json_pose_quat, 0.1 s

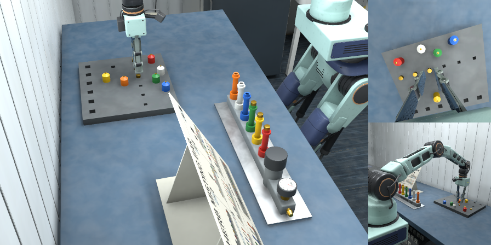R 697 48 72, 0 0 -100, -1 100 0, 28. Base. Camera 794 1314 834, -15 -77 -62, -98 20 -1
{"arm": {"position": [0.697, 0.048, 0.072], "rotation": [0.002, 0.007, -1.000, 0.001], "gripper": 0.028}, "base": [0.000, 0.000, 0.000]}

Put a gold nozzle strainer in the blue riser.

{"arm": {"position": [0.698, 0.047, 0.064], "rotation": [-0.002, 0.007, -1.000, 0.001]}}
